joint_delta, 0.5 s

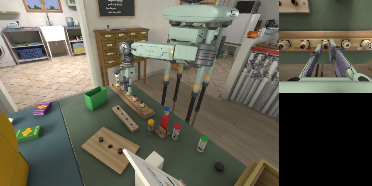R joints -51 106 82 120 73 88 -59, 625 -84 69, 1 0 -100, -20 -98 0, 21. Torso joints 593. Camera 1077 440 472, -61 -58 -53, -70 72 1

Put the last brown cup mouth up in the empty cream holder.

R512497506385505529595503
